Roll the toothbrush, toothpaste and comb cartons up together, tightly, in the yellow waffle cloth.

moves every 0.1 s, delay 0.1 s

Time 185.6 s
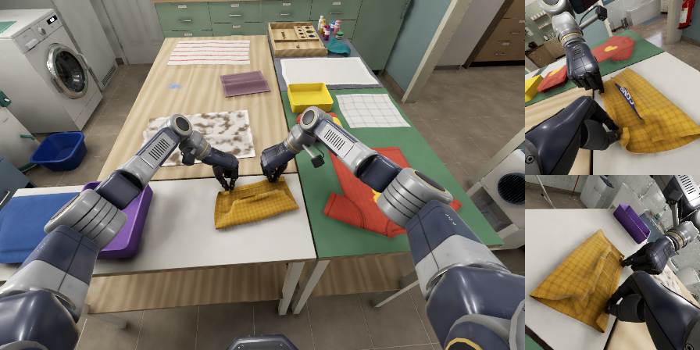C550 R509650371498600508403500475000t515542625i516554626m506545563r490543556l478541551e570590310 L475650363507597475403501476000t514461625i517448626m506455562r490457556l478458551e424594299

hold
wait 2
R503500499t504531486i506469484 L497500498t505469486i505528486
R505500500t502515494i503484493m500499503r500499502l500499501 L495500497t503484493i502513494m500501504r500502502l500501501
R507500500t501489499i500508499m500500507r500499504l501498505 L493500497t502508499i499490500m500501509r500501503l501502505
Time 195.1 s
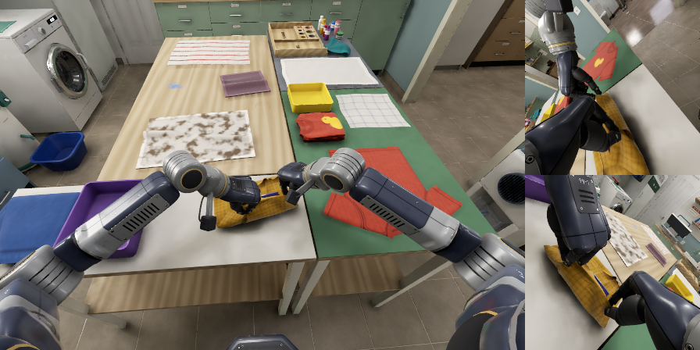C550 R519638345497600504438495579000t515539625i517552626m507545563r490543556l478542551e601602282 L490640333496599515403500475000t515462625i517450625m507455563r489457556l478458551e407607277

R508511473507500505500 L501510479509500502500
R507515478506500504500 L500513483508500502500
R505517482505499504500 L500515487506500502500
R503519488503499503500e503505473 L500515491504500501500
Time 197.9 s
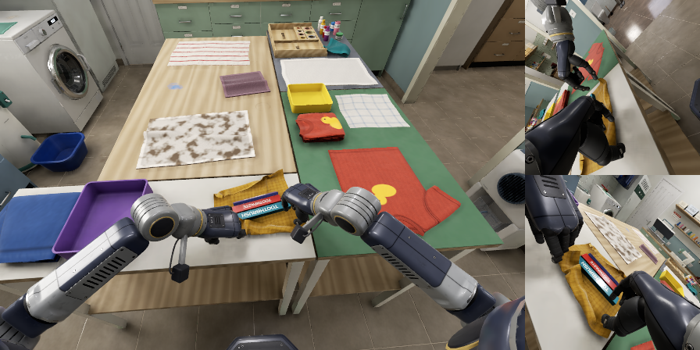C550 R519640334493599509446489583017t515524625i515569626m507544574r490540566l479539559e601615262 L476645317495598519403500475028t515483624i515423625m507456574r490460566l478460559e397612255

R463499526494512496500e462494558 L467481487494500499500
R463499525494511496500e461488553 L471486489496500499500
R465499524494510497500e461485546 L478490492497500499500
R471503520496508498500e468487533 L488495496498500500500
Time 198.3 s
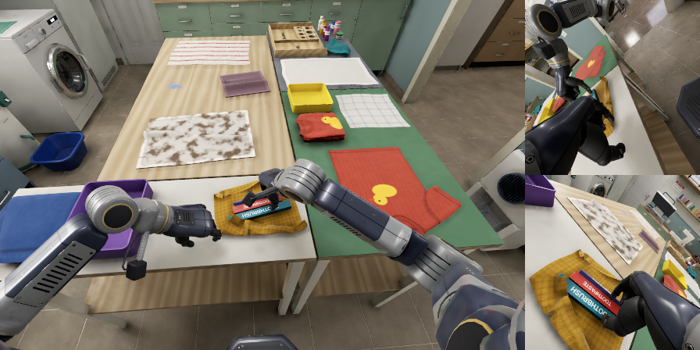C550 R504640345500600499461501592017t515524625i515569626m507544574r490540566l479539559e585612287 L463638312498599512403501475028t515483624i515423625m507456574r490460566l478460559e390606246

R479508516498505499500
R489511510499503500500
R496512504500501500500
R500508500
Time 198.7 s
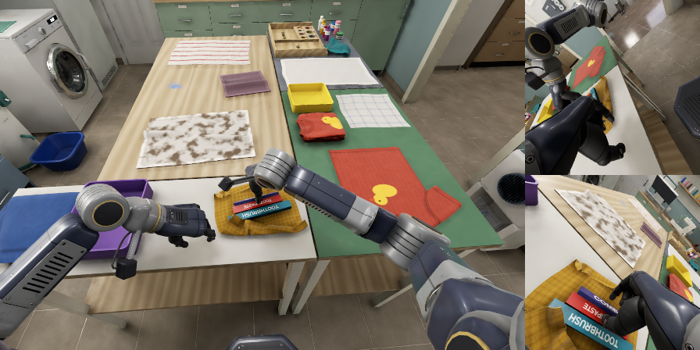C550 R496644351502600495469506595017t515524625i515569626m507544574r490540566l479539559e574608297 L461637311498599510403500475028t515483624i515423625m507456574r490460566l478460559e389605245

R501502498
hold
hold
hold
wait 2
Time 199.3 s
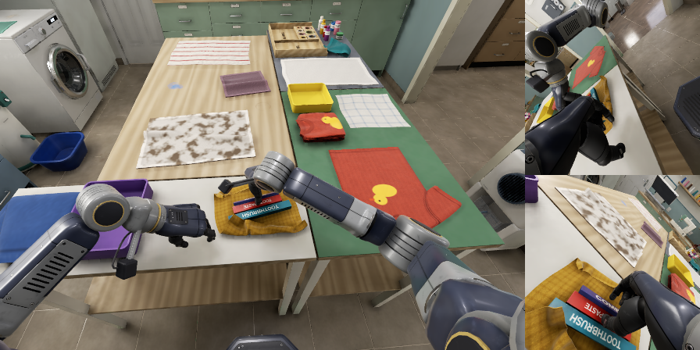C550 R496645351502600495468505595017t515524625i515569626m507544574r490540566l479539559e573609296 L461637311497599510403500475028t515483624i515423625m507456574r490460566l478460559e389604245

R501500500 L501499499
hold
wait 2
R501501501499500500500
R501502503498500500500
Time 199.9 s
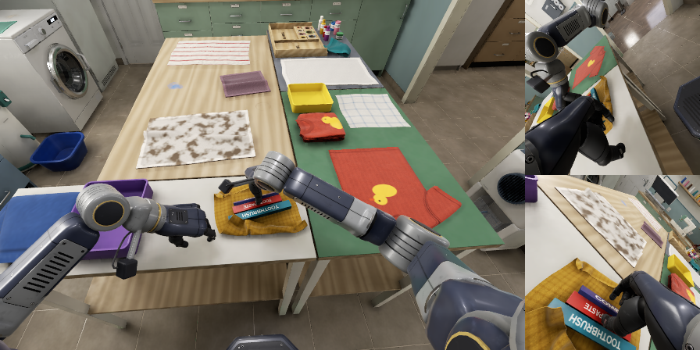C550 R496645351502600495468505595017t515524625i515569626m507544574r490540566l479539559e573609296 L461637311497599510403500475028t515483624i515423625m507456574r490460566l478460559e389604245

R500501503498500499500
R500500503498500499500
R500499504498500500500
R499498504498500500500
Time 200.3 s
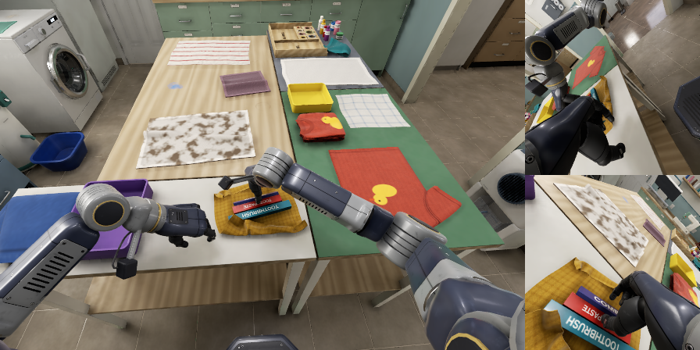C550 R496646353503600492468509594017t515524625i515569626m507544574r490540566l479539559e572608298 L461637311497599510403500475028t515483624i515423625m507456574r490460566l478460559e389604245

R499497504498500499500
R499497504498500499500
R499498504498500499500
R499499504498500499500
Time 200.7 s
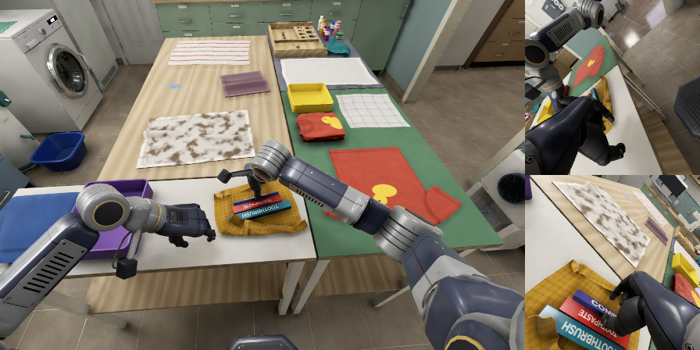C550 R495645355504599488468512594017t515524625i515569626m507544574r490540566l479539559e570606300 L461637311497599510403500475028t515483624i515423625m507456574r490460566l478460559e389604245

R499500503498500500500
R500501502498500500500
R501503501498500499500
R501505500498500499500
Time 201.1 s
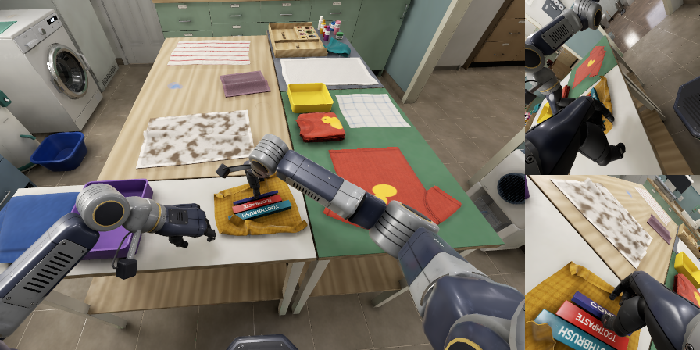C550 R494646357505599485468516594017t515524625i515569626m507544574r490540566l479539559e569605302 L461637311497599510403500475028t515483624i515423625m507456574r490460566l478460559e389604245

R500505500
R500503500
R501502499
hold
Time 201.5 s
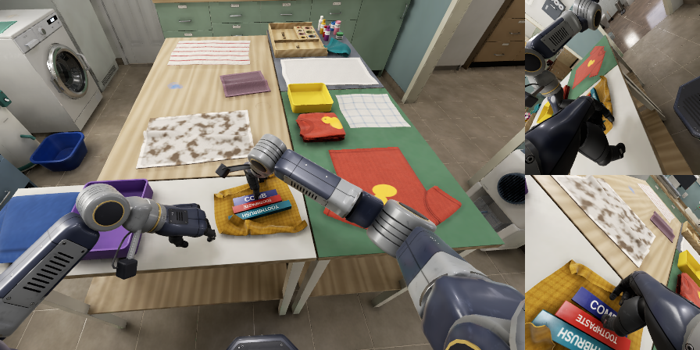C550 R494648357506598483469518593017t515524625i515569626m507544574r490540566l479539559e568604302 L461637311498599510403500475028t515483624i515423625m507456574r490460566l478460559e389604245

hold
hold
R502488500501493501500t500493500i500508500 L501498507499500500500t500509500i500491500
R504478501501485501500t500484500i500516500 L500497514t500518500i500483500
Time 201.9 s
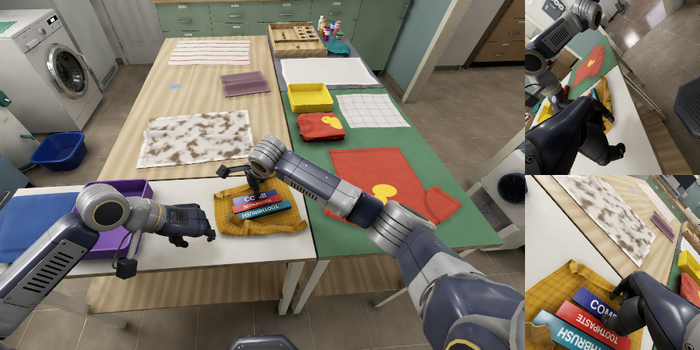C550 R494648357506598483469518593017t515524625i515569626m507544574r490540566l479539559e568605302 L461637311497599510403500475028t515483624i515423625m507456574r490460566l478460559e389604245

R509481502501482502500t500477500i500523500e514490503 L500496516499500501500t500525500i500476500
R513489502500482502500t500474499i500526499 L500496516498500501500t500519500i500481499
R515495501500483501500t500480499i500519499 L500496516t500511499
R516498501501483502500t500487498i500511498 L500496516499499500500t500504499
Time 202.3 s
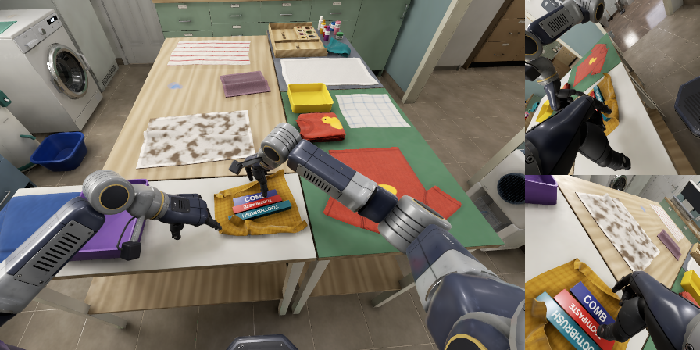C550 R498641358508599486446516583051t515502625i515593626m507544574r490540566l479539559e573602302 L461636318497600508403499475064t515507624i515399625m507456574r490460566l478460559e389603253

R516499500501482502500t500495499 L500496515499499500500
R516499500501482502500 L500497515499500500500
R517499501501482501500t500499500 L500498515499500501500
R517499501501482501500 L500499515499500501500
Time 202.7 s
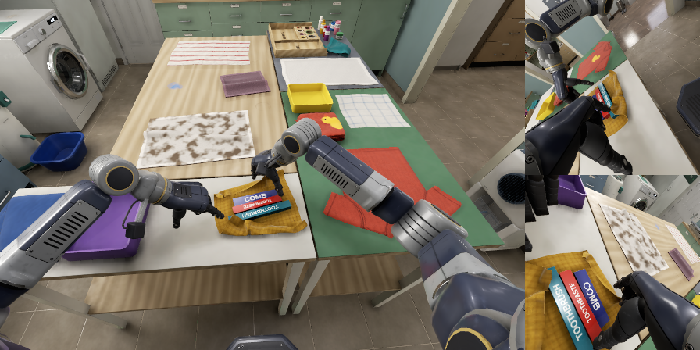C550 R504641359508599490426513566067t515490623i515600625m507544574r490540566l479539559e579602300 L461634325497600506403498475069t515510624i515396624m507456574r490460566l478460559e390601260

R516498501500482501500 L501501514499500500500
R516499501500483501500 L502503513499499500500
R516499500501483502500e507494501 L502504513499499500500
R517499500501482502500 L502505513499500501500
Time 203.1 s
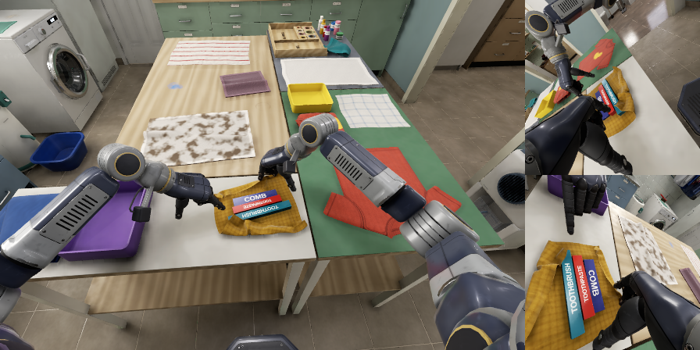C550 R511640360509599493411511544068t515489623i515600625m507544574r490540566l479539559e582601299 L461635332496600503403497474069t515510624i515396624m507456574r490460566l478460559e392599266

R517499501501482501500 L502505513499500501500
R516498501501482501500 L502505512499500500500e504495513
R516499500501482501500 L502505512499500500500
R516499500500482501500 L502506512499499500500
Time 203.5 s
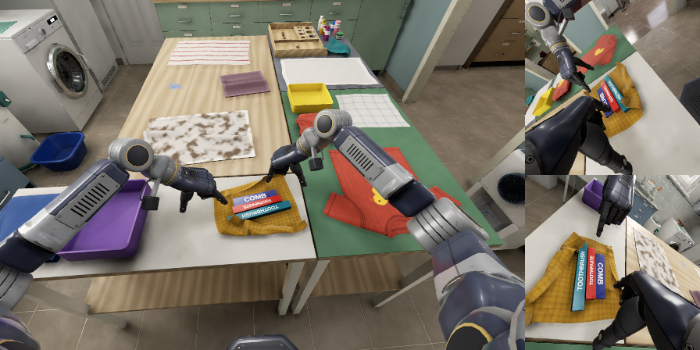C550 R518640361508600497402509518068t515489623i515600625m507544574r490540566l479539559e585599299 L461637338495600501403496474069t515510624i515396624m507456574r490460566l478460559e394597271

R516499501500482502500 L502506512499499500500
R516500501501483502500 L502507511
R514506501501484501500 L501510507499500501500
R512512500501485500500 L501514503
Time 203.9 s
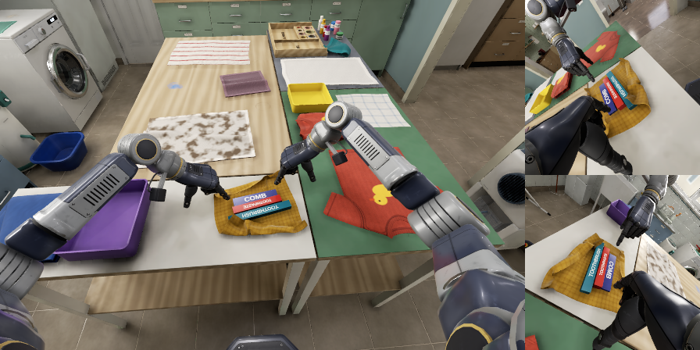C550 R525640362506600499401506491068t515489623i515600625m507544574r490540566l479539559e584596301 L462640343495600499404495474069t515510624i515396624m507456574r490460566l478460559e396597276

R508516500501489500500 L501516500
R505518500500493500500 L500516499
R502517499 L500515499
R500514498500499500500 L500513499
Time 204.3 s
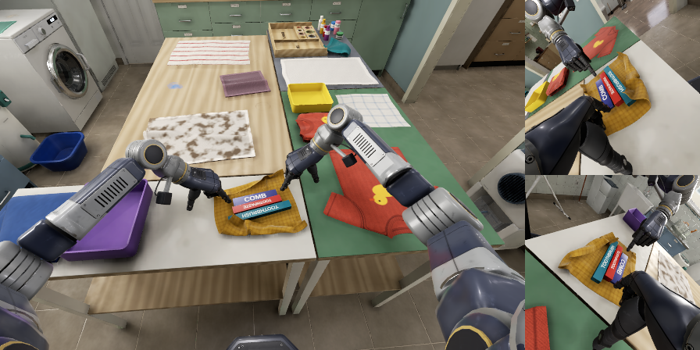C550 R529647363505600501404505474068t515489623i515600625m507544574r490540566l479539559e582596303 L462647344495600498404494474069t515510624i515396624m507456574r490460566l478460559e398599276

R500508499 L500508499
hold
Ri500504499 L500499499
Ri500505498
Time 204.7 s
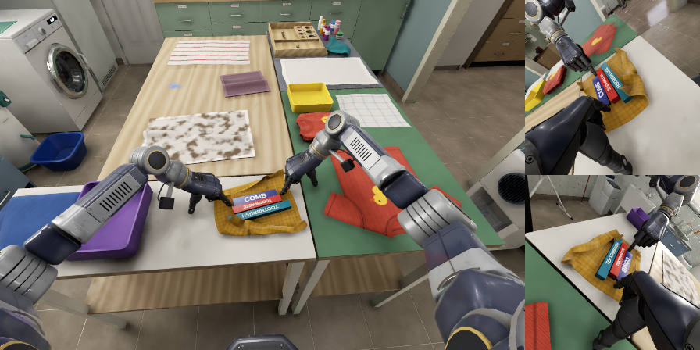C550 R529651363505600501404505473068t515489623i515600625m507544574r490540566l479539559e581597303 L462651344495600498404494474069t515510624i515396624m507456574r490460566l478460559e399601276

Ri500505498
R498499499i500503499 L502499500
R495498498i500503499 L504498500
R495499498e499497502 L504499500
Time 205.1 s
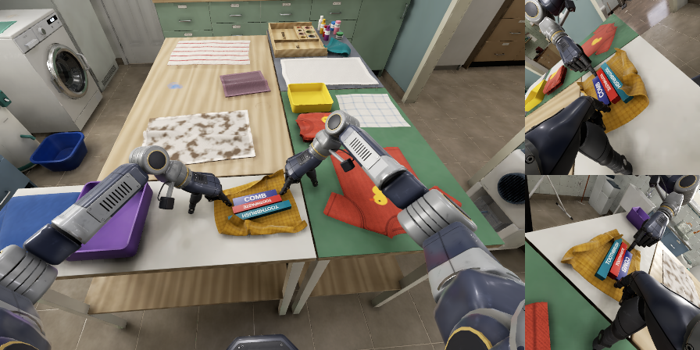C550 R529651363505600501404505473069t515489623i515602625m507544574r490540566l479539559e580597303 L463651344495600498404494474069t515510624i515396624m507456574r490460566l478460559e400601276

R496499498 L504499500
R497499498i500501500 L503499500
R497499498 L503499500
R498498498 L502498500i500498499
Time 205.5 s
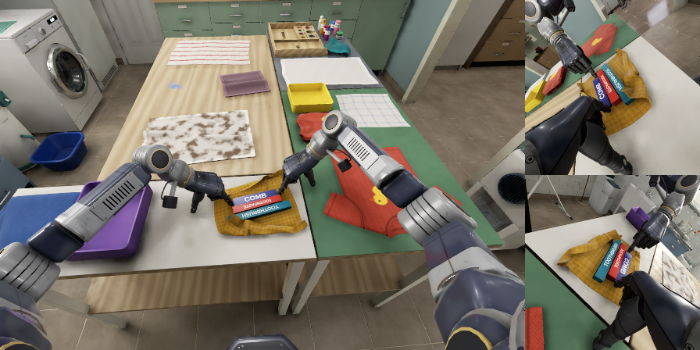C550 R527651362505600501404506474069t515489623i515602625m507544574r490540566l479539559e580597303 L464651345494600498404494474069t515510624i515398625m507456574r490460566l478460559e400601277

R499497499i500504499 L501497499i500497499e499496502
R499494499i500505498 L500494499e498495502
R500492499i500505498 L500492500i500494498e499496502
R500490500500499500500 L501490499500499499500i500493498e499497502
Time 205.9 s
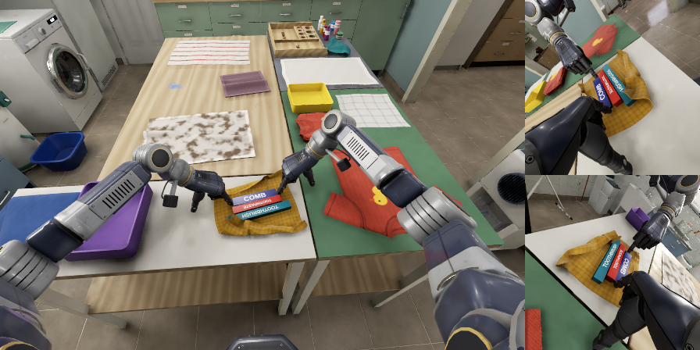C550 R527650362505600501404506473068t515489624i515601625m507544574r490540566l479539559e580596303 L464650345494600498404494474068t515511623i515400626m507456574r490460566l478460559e400600277

R500489500i499507497 L501489498i500494498
R499491499500499500500i499509497 L501491497500499500500i500494498
R499493499 L501493497i500494498
R499496499500499501500i500510496 L502496497500499500500
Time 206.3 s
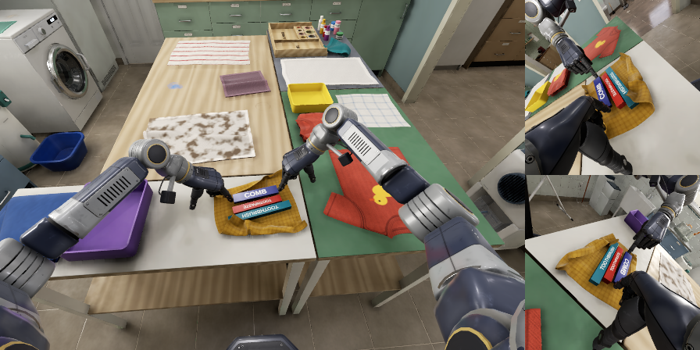C550 R527646363506600501404506472067t515489623i515600626m507544574r490540566l479539559e581595304 L464646345495600498404495472069t515511623i515398625m507456574r490460566l478460559e399599277

R499498498i500510496 L502498498
Li500493497
Li500492497
Ri500511496 L502500498
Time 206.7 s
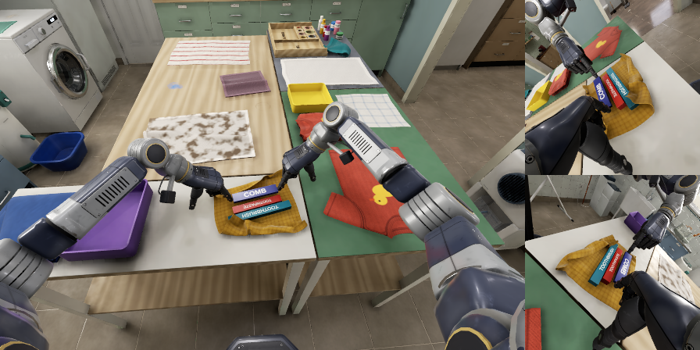C550 R527645363505600501404505472068t515489623i515601625m507544574r490540566l479539559e581594304 L464645344495600498404495471069t515511623i515398625m507456574r490460566l478460559e398598277

R500499495 L502500495i500491497
R500499491500499500500i501511496 L503499490i500490496
R500499487i501511496 L505499485500499500500
R501500485500498500500 L505500482500498500500i500489496
